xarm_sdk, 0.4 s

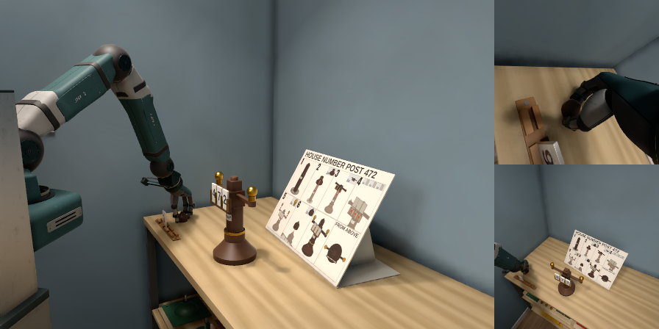R 607 -165 836, 0 0 -100, 95 -31 0, 36, tips 15 19 124, 24 70 125, 6 70 125. Base. Camera -612 -610 1278, 97 16 -19, 17 -99 0
arm.set_servo_cartesian([606.9, -165.2, 835.9, -179.7, 0.1, 71.9])
arm.set_gripper_position(319)
arm.move_thumb(14.9, 18.7, 124.4)
arm.move_index(24.1, 69.8, 125.3)
arm.move_middle(6.3, 69.9, 125.2)
base.move(0.0, 0.0, 0.0)

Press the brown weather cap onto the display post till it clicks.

arm.set_servo_cartesian([606.8, -165.1, 835.8, -179.7, 0.3, 71.8])
arm.set_gripper_position(150)
arm.move_thumb(17.1, 46.7, 117.3)
arm.move_index(22.1, 57.6, 122.2)
arm.move_middle(5.4, 56.7, 121.2)
base.move(0.1, 0.0, 0.0)
